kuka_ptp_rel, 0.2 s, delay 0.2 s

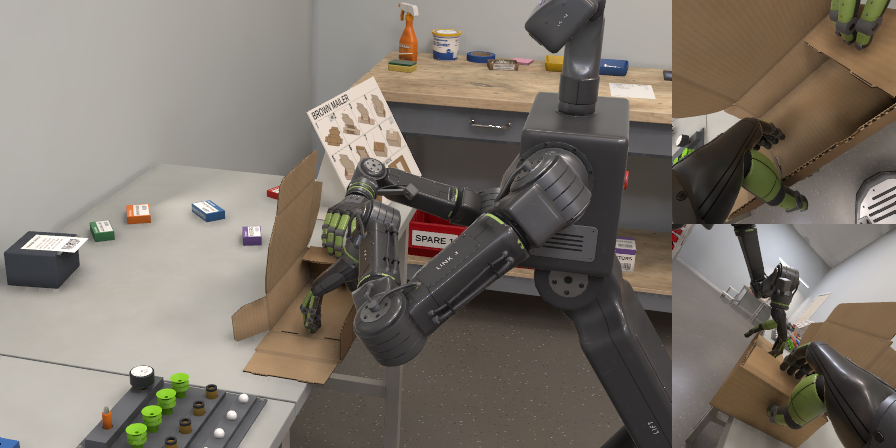R joints 24 27 -15 92 98 -81 -68, 438 -105 923, 2 54 -84, 1 84 54, 54, tips 15 12 124, 21 81 125, 4 81 125, -12 81 122, -27 83 109. L joints 47 34 -67 121 32 -97 69, 397 95 876, -18 4 -98, -98 2 18, 88, tips 16 7 124, 20 -96 126, 4 -97 125, -12 -94 122, -27 -95 107. Torso joints 450. Base. Camera -28 1659 1704, 25 -90 -36, -96 -27 1

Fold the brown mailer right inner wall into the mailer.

R: PTP_REL {A1 1.06, A2 1.04, A3 -1.94, A4 2.80, A5 -3.42, A6 -0.07, A7 3.58}
R: GRIP(50.8)
L: GRIP(88.4)
